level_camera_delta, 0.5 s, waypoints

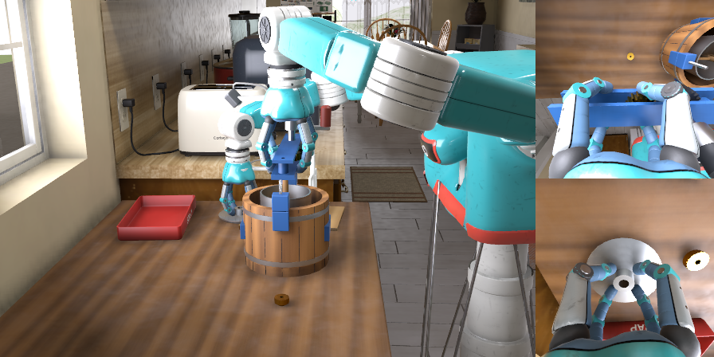R -83 512 1512, 0 100 1, -80 1 -61, 34, tips 0 -25 123, 24 0 123, 0 23 122, -24 0 123. L 26 262 1007, 0 100 3, -60 -2 80, 46, tips 0 30 122, 30 0 122, 0 -30 122, -29 0 122. Base. Camera 534, -1 28 96, 100 3 0

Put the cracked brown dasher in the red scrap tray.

R501491500500500500506t500498500i502500500m500503501r499500500 L500498500501500500485t500469483i457499470m502543470r543499469 B500500500
